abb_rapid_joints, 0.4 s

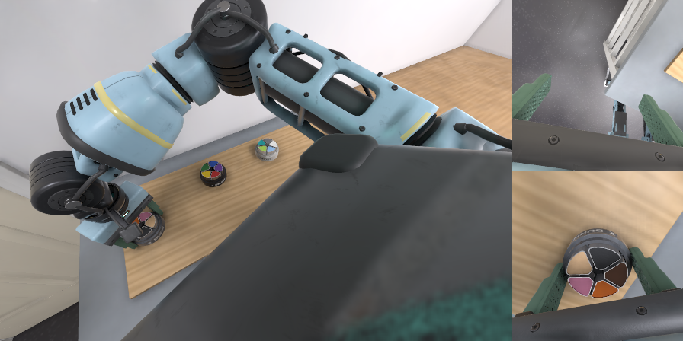R joints 133 2 -114 90 -77 67 62, 467 43 833, 0 0 -100, -35 94 0, 77. L joints 6 114 39 132 115 -85 53, 360 318 998, -1 0 -100, 0 -100 0, 110. Torso joints 361. Base. Head -46 54. Camera 181 -52 1251, 41 -42 -81, -72 -70 0
T_ROB_R: MoveAbsJ [133.1,2.2,-113.7,90.3,-76.6,67.2,62.2], vmax, fine, tool0;
T_ROB_R: g_MoveTo 76.8;
T_ROB_L: MoveAbsJ [6.4,114.0,39.1,131.6,115.1,-85.0,53.3], vmax, fine, tool0;
T_ROB_L: g_MoveTo 110.0;
Set_torso [360.6];
Set_base [0.0,0.0,0.0];
Set_head [-45.8,54.4];

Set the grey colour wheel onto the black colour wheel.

T_ROB_R: MoveAbsJ [136.1,2.8,-112.2,91.0,-73.8,69.0,61.5], vmax, fine, tool0;
T_ROB_R: g_MoveTo 67.7;
T_ROB_L: MoveAbsJ [6.5,114.0,39.1,131.7,115.2,-85.1,53.3], vmax, fine, tool0;
